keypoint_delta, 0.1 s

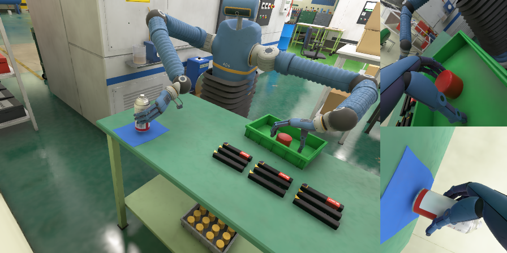R -170 474 805, -87 48 -10, 9 -4 -100, 68, tips 15 0 145, 22 84 143, 6 81 143, -11 80 139. L 478 515 759, -19 97 14, 76 23 -61, 109, tips 15 24 139, 23 -100 142, 6 -100 142, -11 -101 138. Camera 1365, 5 53 84, 100 -10 0

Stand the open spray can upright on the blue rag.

R500499500502500485499501515t501527502i498477496m500487497r500497499 L500500500503501498496499503t500501500i500500499m500500500r500500500
